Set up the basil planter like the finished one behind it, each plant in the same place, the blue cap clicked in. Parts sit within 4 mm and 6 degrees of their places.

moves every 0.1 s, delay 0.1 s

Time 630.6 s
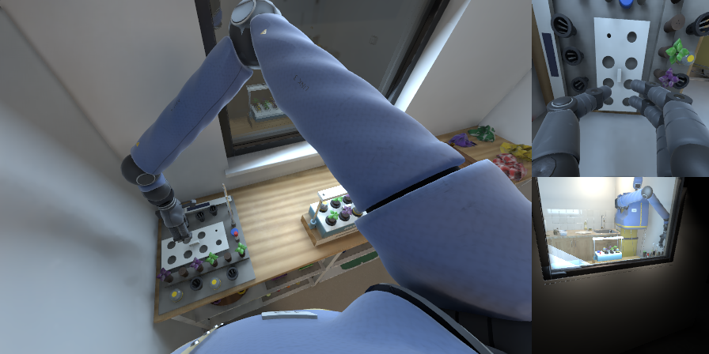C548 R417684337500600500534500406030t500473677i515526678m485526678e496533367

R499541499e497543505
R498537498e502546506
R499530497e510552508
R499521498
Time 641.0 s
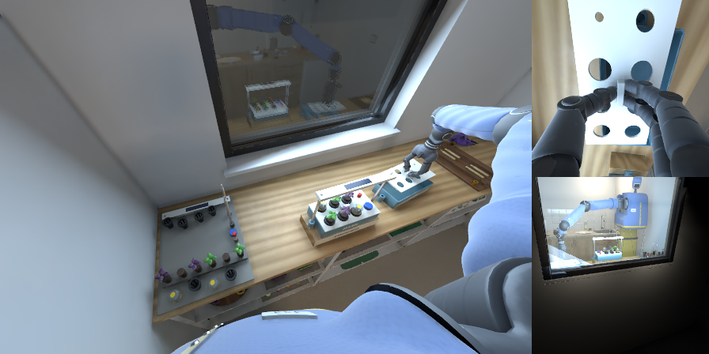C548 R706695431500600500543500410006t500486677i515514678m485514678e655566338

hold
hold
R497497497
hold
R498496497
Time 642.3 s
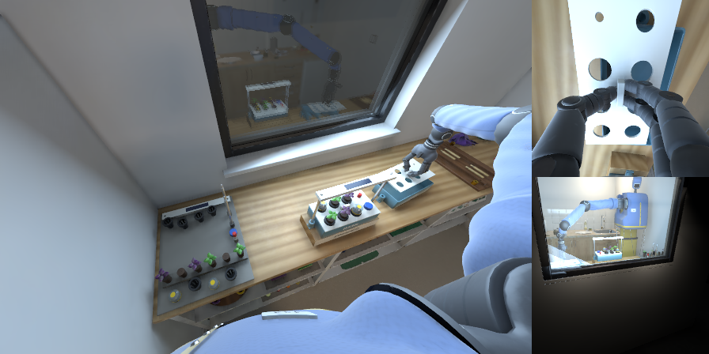C548 R706695431500600500543500410006t500486677i515514678m485514678e655566338

R493499486499499499500e502508495
R492499481
R491500481498500500500
R493499482498500500500
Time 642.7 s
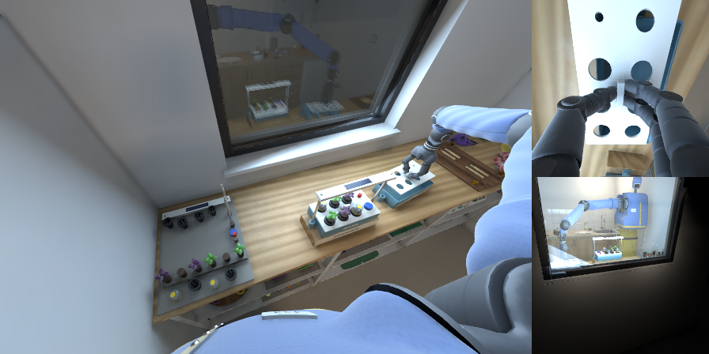C548 R703696425501600499543499410006t500486677i515514678m485514678e661564331

R492500485
R493501487499500499500
R494501490
R496501493
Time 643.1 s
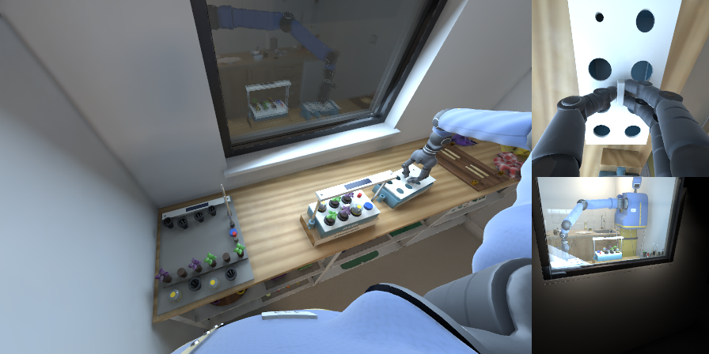C548 R700697420502600497544497410006t500486677i515514678m485514678e664563327

R498501494
R498502497
R499502498
R499502498
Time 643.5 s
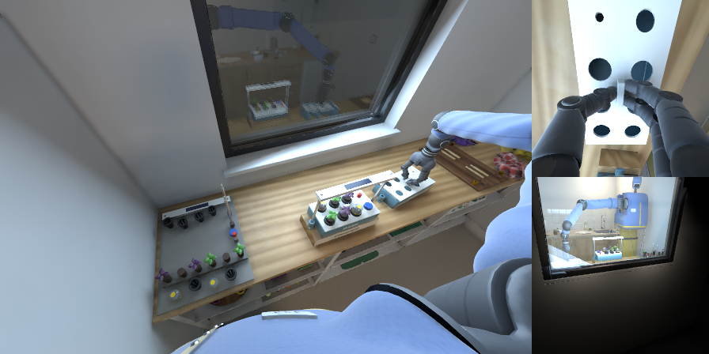C548 R700699419502600497544497410006t500485677i515514678m485514678e665564327

R499502497i500483492
R499500498
hold
hold
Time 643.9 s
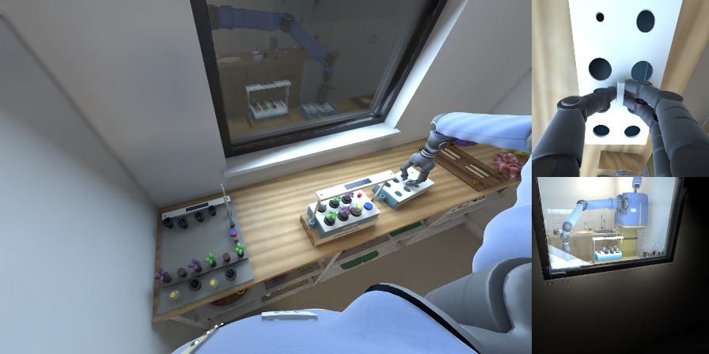C548 R700701419502600497544497410006t500485677i515514678m485514678e664565327

R499497498
hold
R499498498t500510496i500491497m500492497
Rt500501500i500499500m500499500
Rt500498500i500501500m500501500
Rt500497500i500503500m500503500
Rt500497499i500504499m500504499
Rt500492499i500508499m500508499
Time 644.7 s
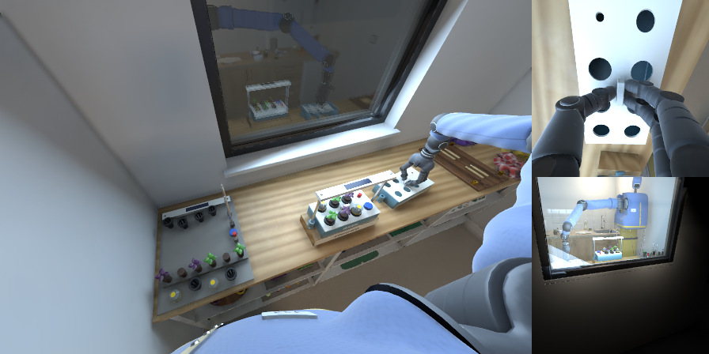C548 R700701419502600497544497410012t500482677i515517678m485517678e664565327

Rt500488500i500511500m500511500
Rt500490500i500509500
hold
hold
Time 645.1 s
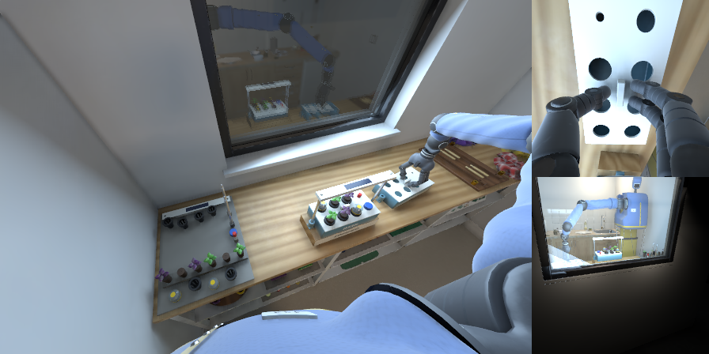C548 R700701419502600497544497410033t500471677i515527678m485527678e664565327

hold
hold
R499487498
R496476498
R484473498500501500500
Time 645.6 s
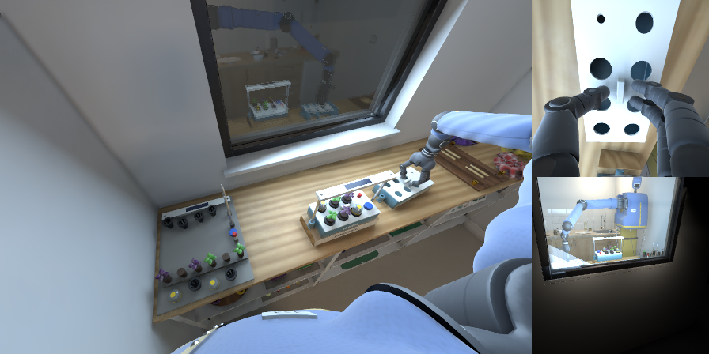C548 R700696419502600497544497410034t500471676i515528678m485528678e666562325

R469477499500502500500t500496500i500504500m500504500
R456480499500503500500t500490500i500510500m500510500
R446483499500504500500i500510500
R439485498500504501500
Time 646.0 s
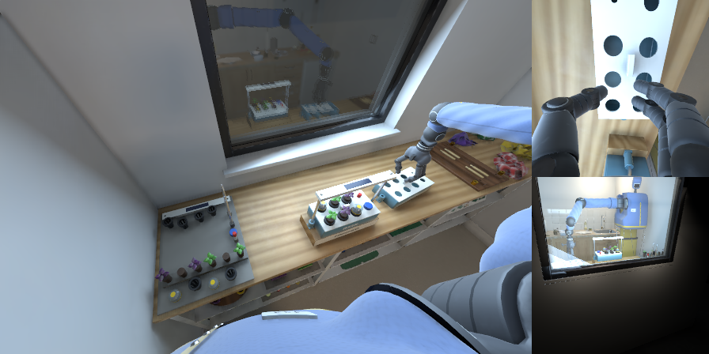C548 R682688419503600498540497408049t500463677i515535678m485535678e670558320

R435486496499505501500e497495505
R433487496499505501500e495495509
R432487496500505501500e494496509
R433488495500505501500
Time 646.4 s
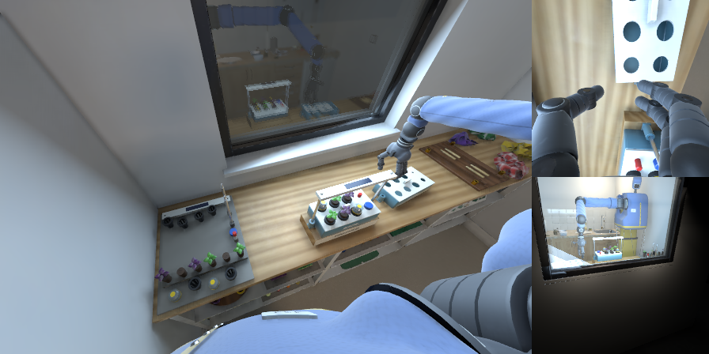C548 R655683418502600498533498406054t500461676i515538678m485538678e670555320

R432489495499505501500
R432490495499506501500
R431490495500506501500e486497519
R432490493500506501500
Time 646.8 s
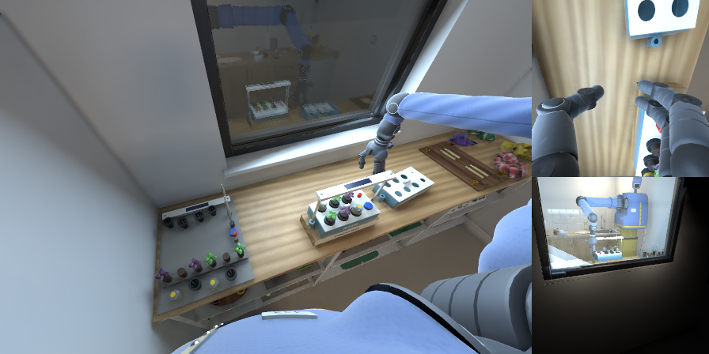C548 R626679417502600498525498403055t500461676i515538678m485538678e666554326

R433489492500507501500
R433491489499508501500
R433491488500508501500
R433491486500508501500e479497523
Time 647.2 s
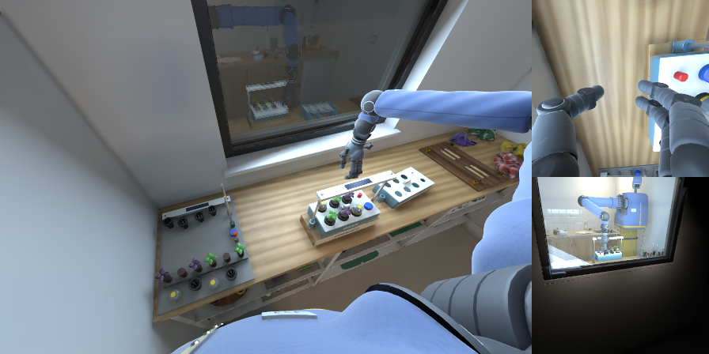C548 R597675413502600499514498401055t500461676i515538678m485538678e659554335

R434492484500509501500e477495524
R434492481500511501500
R435494477499513501500
R437494473499514501500e472494524
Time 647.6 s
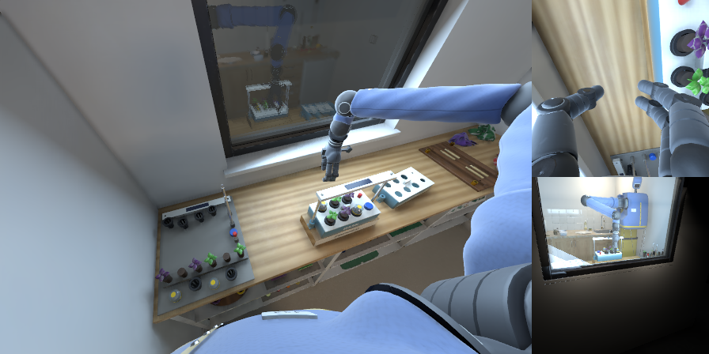C548 R569673406501600499497499400055t500461676i515538678m485538678e649553345

R439495470500514500500e471488524
R441494467500514500500e473492522
R442495464500514501500e474501520
R444497461500515501500e472504520
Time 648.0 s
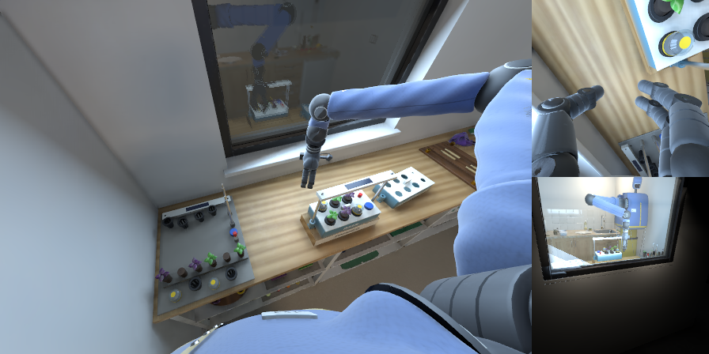C548 R543671393501600499476500403055t500461676i515538678m485538678e636549355

R446498458499515501500e465491522
R448497456499514501500e462487522
R449497454500513500500e464497521
R450499452500513500500e460505521
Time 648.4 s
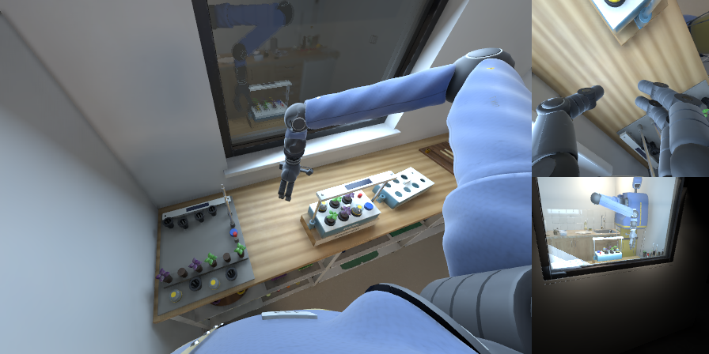C548 R521671374500600500456500410055t500461676i515538678m485538678e619546366

R450500454500512500500e458509521
R449501455499512501500e452509520
R448501455499511501500e447509519
R447500456500511500500e441507519
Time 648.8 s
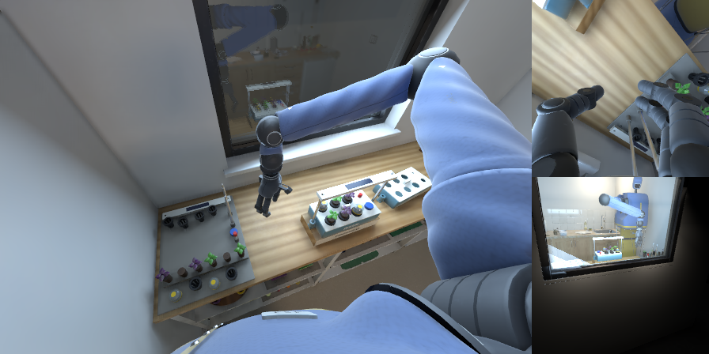C548 R499671355500600500441500419055t500461676i515538678m485538678e596548376

R447502456500510500500e437512516
R447502456500510500500e435511513
R449505455499510500500e435514509
R450507454500510501500e434515505
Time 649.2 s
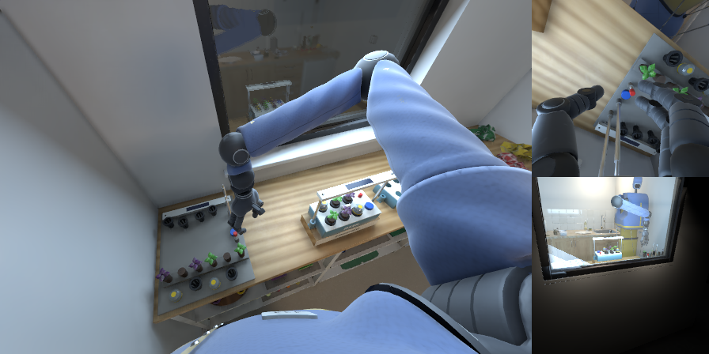C548 R477673337500600500429500430055t500461676i515538678m485538678e566552382

R454512452500510501500e435521501
R462521450500509500500e438526498
R473530451500508500500e446529495
R491536456500507500500e458520494
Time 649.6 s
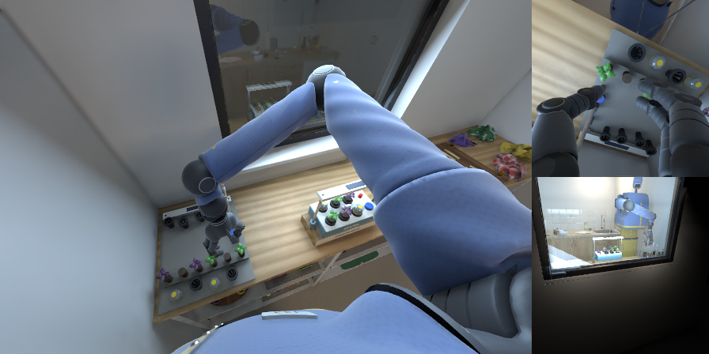C548 R461682316501600500420501440055t500461676i515538678m485538678e537563381

R507538466500504501500e478518495
R513535474500502501500e493524497
R512527480
R508519486500501500500
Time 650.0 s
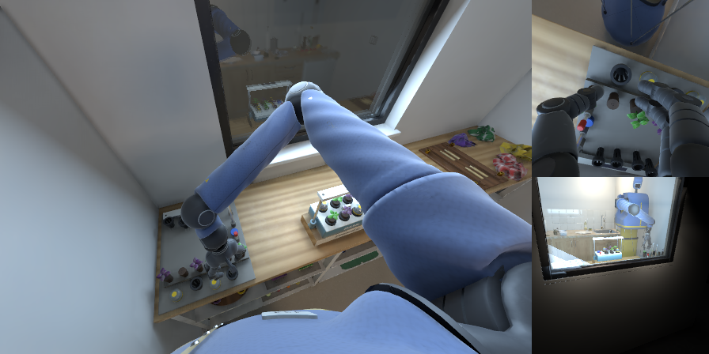C548 R464697304500600501417500444055t500461676i515538678m485538678e528572379

R504513491
R501506495
hold
hold
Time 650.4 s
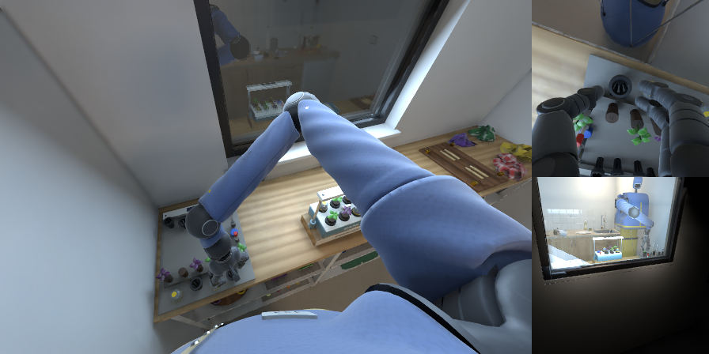C548 R466701302500600501417500444055t500461676i515538678m485538678e528576378

hold
hold
hold
R500500500
hold
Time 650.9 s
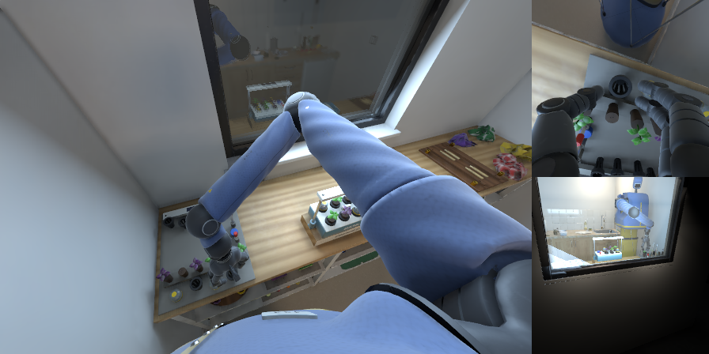C548 R466701303500600501417500444055t500461676i515538678m485538678e528576379

hold
hold
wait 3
R499506499
R499512499
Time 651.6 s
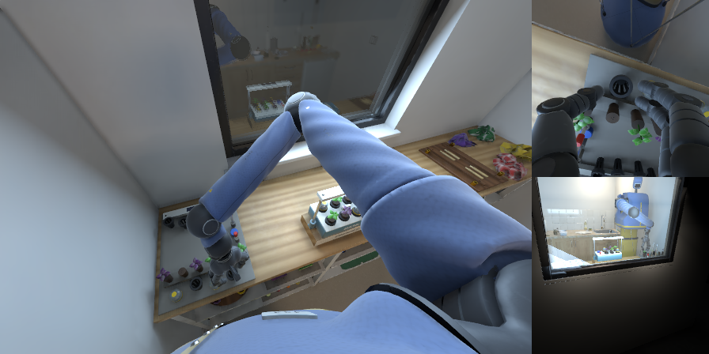C548 R466702303500600501417500444055t500461676i515538678m485538678e528577379

R499514499
R499512499t500504500i500496500m500495500
R500509499t500505500i500495500
R499506499i500495500m500494500
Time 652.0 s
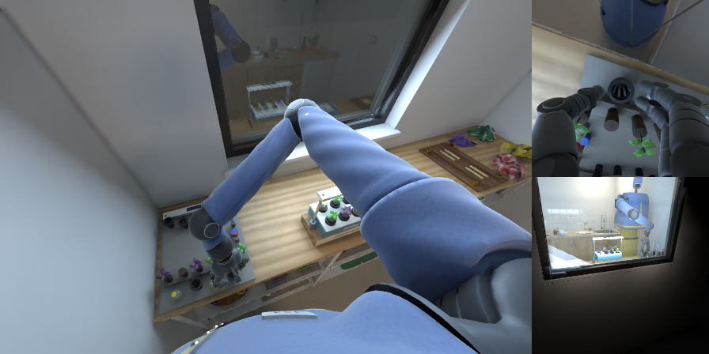C548 R466708303500600500417500444049t500463676i515536678m485535678e529582378

R499503499t500505500i500495500m500494500
Rt500505500i500495500m500494500
Rt500505500i500495500m500494500
Rt500499500i500495500m500499500
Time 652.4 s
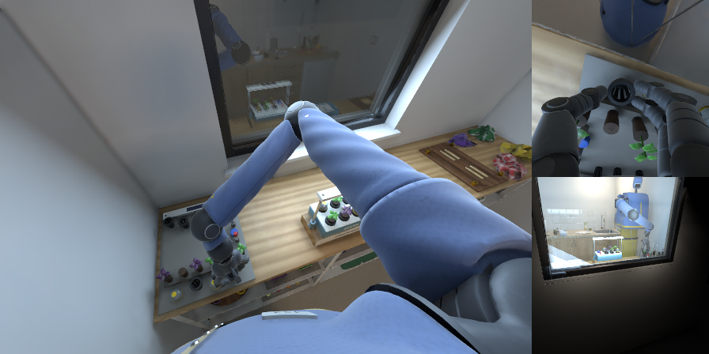C548 R466709303500600501417500444041t500467677i515531678m485530679e529582378

Rt500502499i500499499m500497499
Rt500506498i500497499m500495498
R499498499t500509498i500497499m500494498
R497489500i500496499
R494479503500501500500t500509498i500495499m500494498e499480503
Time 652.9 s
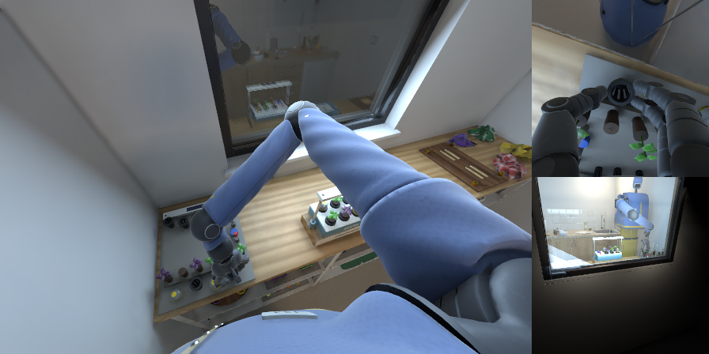C548 R465708303500600500417500444040t500468676i515530678m485530678e529581378

R492470508t500508498m500493498
R493464513
R499458521500502499500
R506455528500503499500
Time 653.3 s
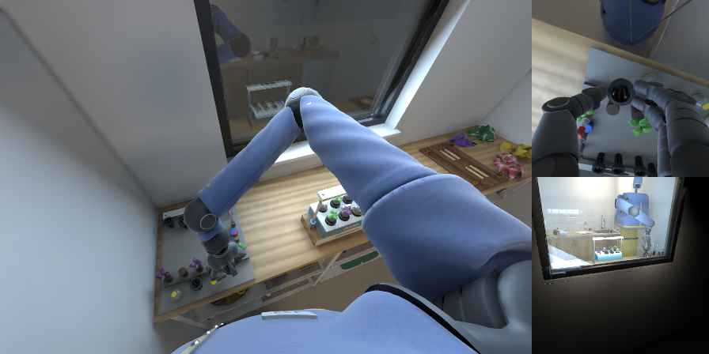C548 R463695308500600501416500445039t500468676i515530678m485530678e532567380

R514453535500503500500
R522454540500503500500e558455506
R531461541500503500500e564459502
R538468541500503499500
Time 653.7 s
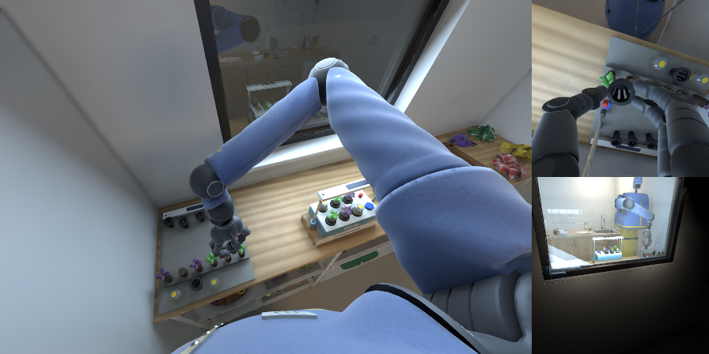C548 R471675324500600501414500449039t500468676i515530678m485530678e554548382

R544475541500503499500
R548481539
R552485538500502500500e580485484
R553488537
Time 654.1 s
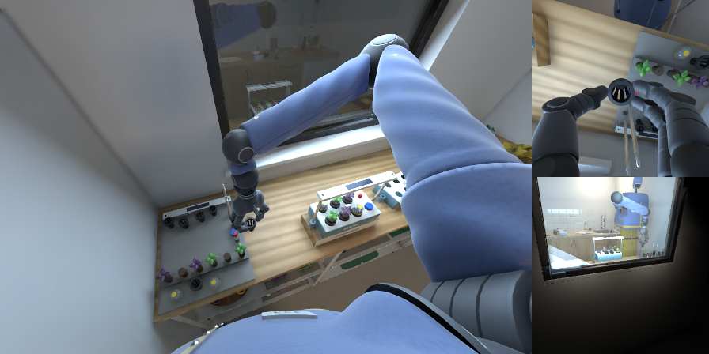C548 R491665342500600500412500452039t500468676i515530678m485530678e587540377

R553491537500502499500
R552493538e566496475
R552495539501502499500e564497472
R552497539501502499500e558500471
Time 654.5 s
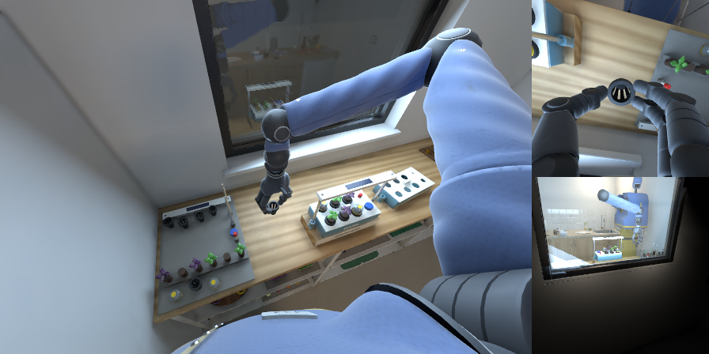C548 R514662358500600500411500454039t500468676i515530678m485530678e616538367

R552499539501503499500e555503470
R551500540e549504471
R552503540501502499500e543504472
R552503540501503499500e537506474
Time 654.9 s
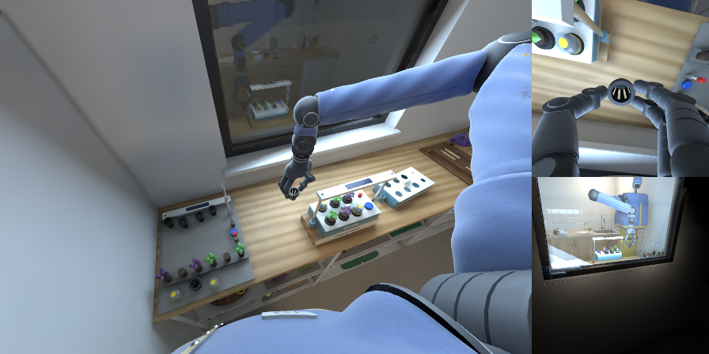C548 R537662376500600500410500457039t500468676i515530678m485530678e637538354

R552504538501503499500e533506475
R553505537501503499500e530506476
R555506534501503500500e528509476
R557507531501503499500e526508477
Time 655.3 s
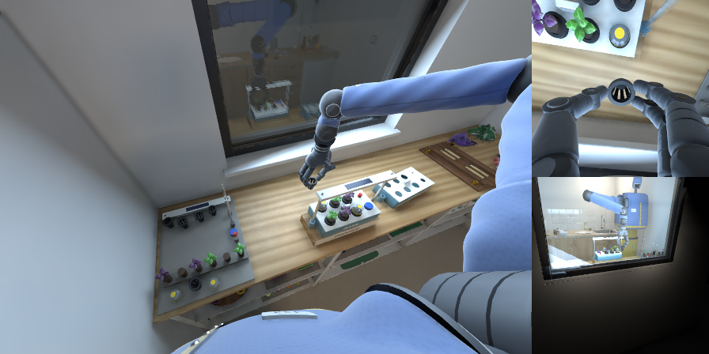C548 R560665393500600500408500461039t500468676i515530678m485530678e650541343

R559508529501503499500e522507479
R558508527501503499500
R559509525501504499500
R561510523501504499500e516508483
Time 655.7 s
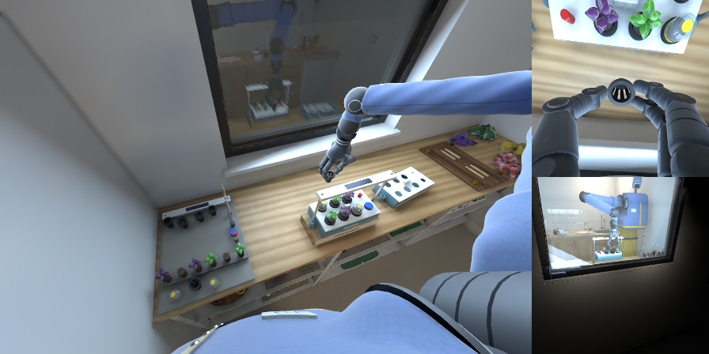C548 R586669406500600500406500466039t500468676i515530678m485530678e659544334

R562510520501503499500e514506484
R562509519501503499500e512507486
R562510517501503499500e510509489
R562508516501503499500e509508490
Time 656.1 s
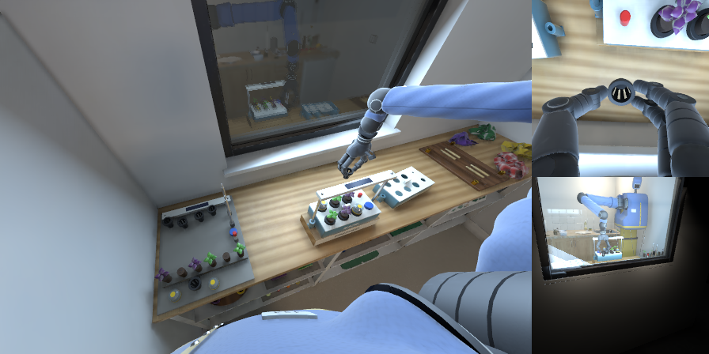C548 R614673415500600500404499470039t500468676i515530678m485530678e665546327

R563509514501503499500e506508493
R563509513501503499500e504508495
R563507512e501506499
R564508510501502499500e500507500
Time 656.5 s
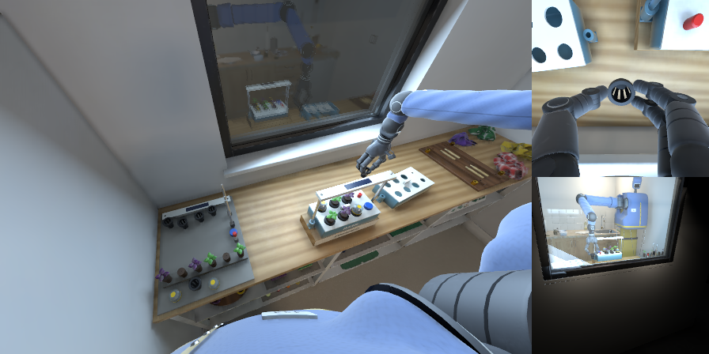C548 R642679421500600500403499474039t500468676i515530678m485530678e667549324

R564508509501503499500e498508504
R564507509e496510507
R565506509501502499500e491507513
R564509507501502499500e488513516
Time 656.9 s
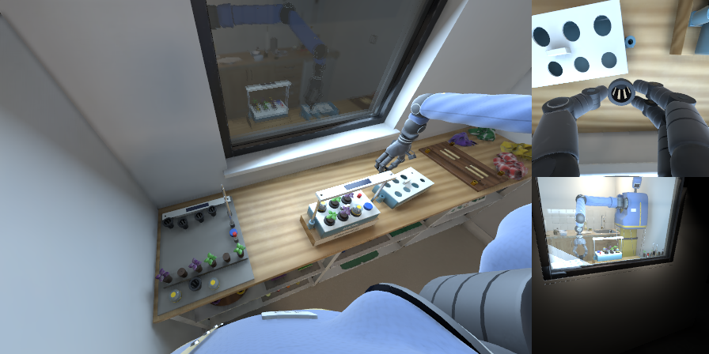C548 R670683425499600500403499477039t500468676i515530678m485530678e666552325

R558505508501502499500e487520519
R551505506e484529520
R543505504501502498500e483528520
R533504503e481522522
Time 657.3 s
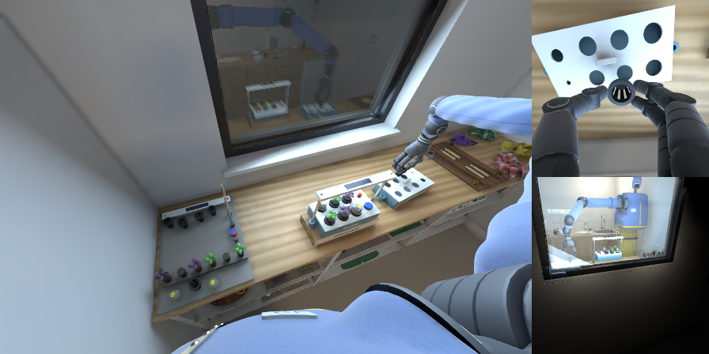C548 R695686428499600500402499480039t500468676i515530678m485530678e662560330

R522502502e480517522
R514501501500500499500e480515521
Re484511515
R500498498
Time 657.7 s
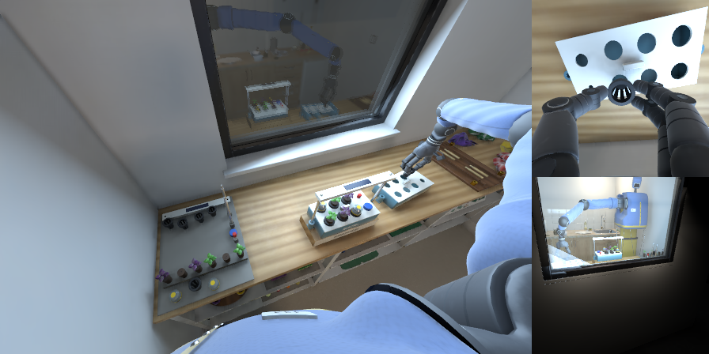C548 R705688429500600500402500481039t500468676i515530678m485530678e658563335

hold
hold
hold
hold
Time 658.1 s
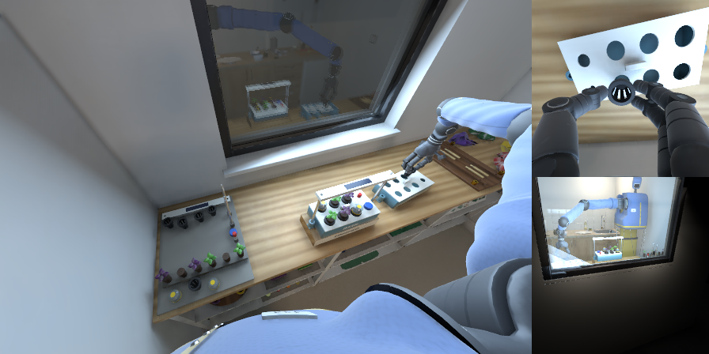C548 R705688430500600500402500481039t500468676i515530678m485530678e658563335

hold
R497506498
R495514499
R496518499
R497517498
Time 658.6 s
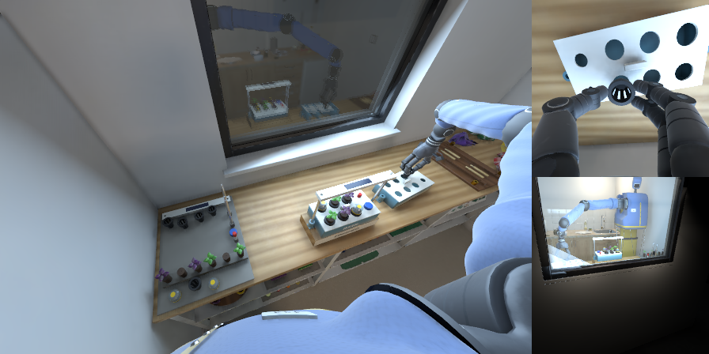C548 R704693430500600500402500481039t500468676i515530678m485530678e656567337

R498516497
R499512497
R498509497
R498506497t500506499i500496499m500495499
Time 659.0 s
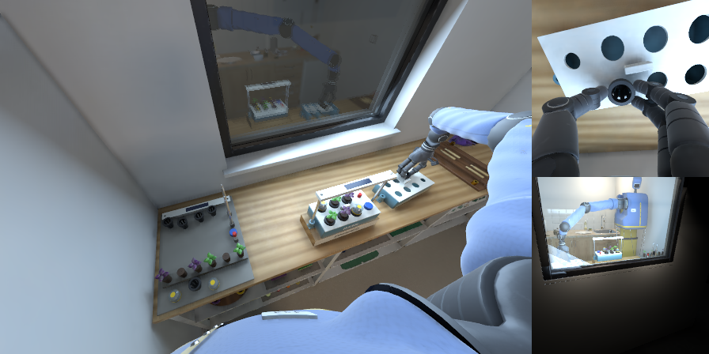C548 R704700430500600500402500481039t500468676i515530678m485530678e654571338

Rt500502500i500499500m500498500
Rt500499500i500501500m500501500
Rt500498500i500502500m500502500
Rt500497500i500504500m500504500
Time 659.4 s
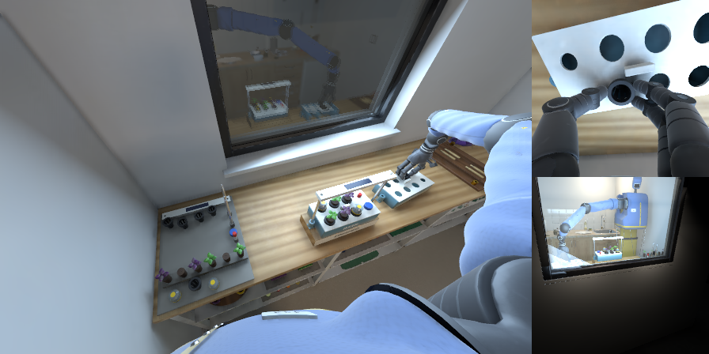C548 R705701430500600500402500481041t500467677i515531678m485530678e654572338

Rt500496500i500505500m500505500
Rt500495500i500506500m500507500
Rt500495500i500505500m500506500
Ri500505500m500506500
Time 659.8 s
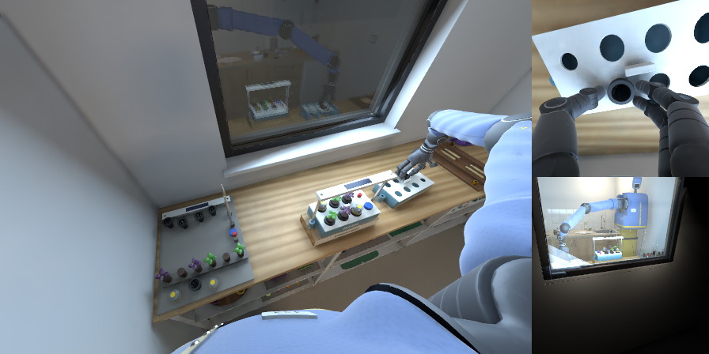C548 R704701430500600500402500481050t500462677i515535678m485535678e654572338

Rt500499500
Rt500501500
Rt500503499i500499500m500499500
Rt500506499i500495500m500495500
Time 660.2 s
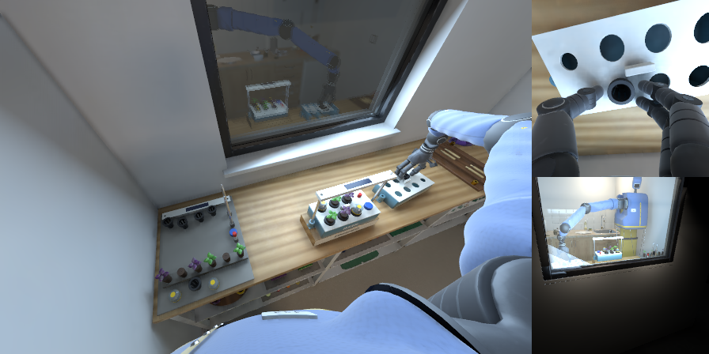C548 R704701430500600500402500481055t500461677i515538678m485539678e654572338

Rt500508498i500493499m500493499
Ri500493499m500493499
R498497497t500497501i500502501m500501501
R496488497t500494502i500504501
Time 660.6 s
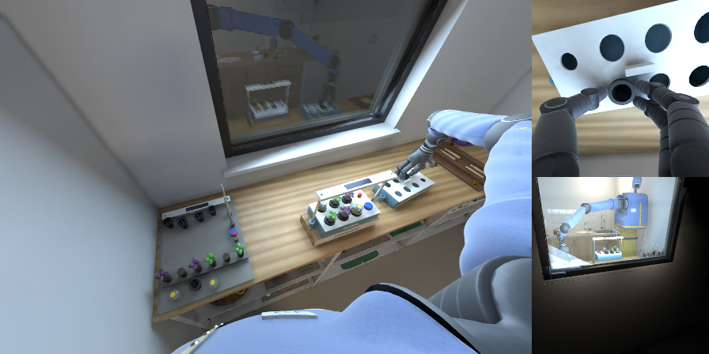C548 R704701430500600500402500481043t500467675i515533677m485533677e654572338

R492479497t500492502i500506501m500505501
R480477495500499500500t500496501
R467480493500497500500t500498500i500502500
R454483492500495500500
